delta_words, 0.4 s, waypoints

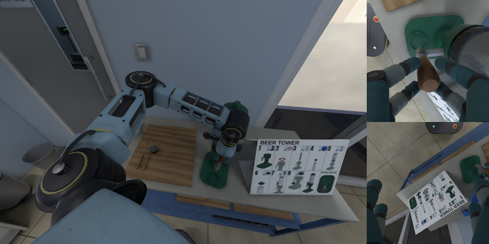R 349 94 23, 0 100 0, -75 0 66, 112, tips 19 -66 131, 19 66 131, -19 66 131, -19 -66 131. L 164 463 289, 6 99 15, 44 -16 88, 17, tips 19 16 131, 19 -17 131, -19 -17 131, -19 16 131. Base. Head 41 42. Camera 708, 0 68 74, 100 0 0

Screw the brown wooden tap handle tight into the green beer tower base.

R right 0 L down 1 tipnear 3 ccw 59 tipright 8 close 10t500493500i500506500m500505500r500494500 B500500500 E499500
